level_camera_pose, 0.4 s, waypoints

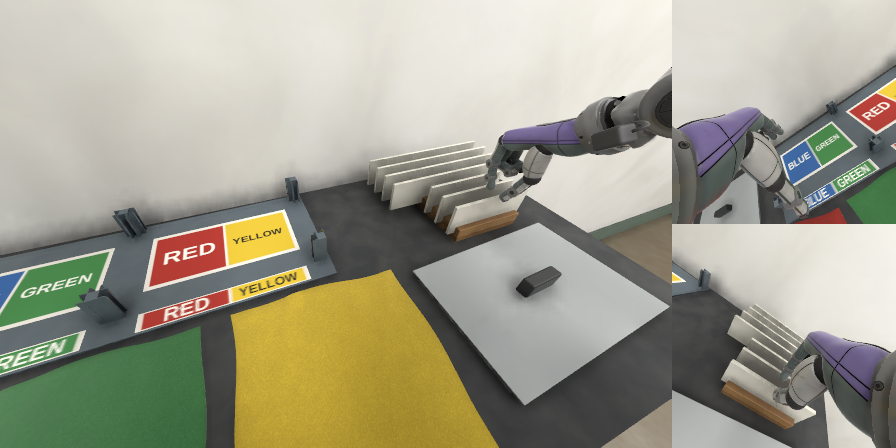R 277 243 369, -4 99 11, -36 -12 93, 6, tips 15 32 124, 15 62 125, 6 44 74, -10 40 66. L -454 106 109, 0 100 0, 34 0 -94, 96, tips 15 12 123, 21 -106 124, 4 -106 125, -12 -107 122. Base. Head -20 41. Camera 334, 0 66 75, 100 0 0
R569561342496599511464488593006t500500500i500500500m500500500r500500500 L387527277500600500534500406096t500500500i500500500m500500500r500500500 B500500500 E500500

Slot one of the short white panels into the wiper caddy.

R569562342495599511464488593006
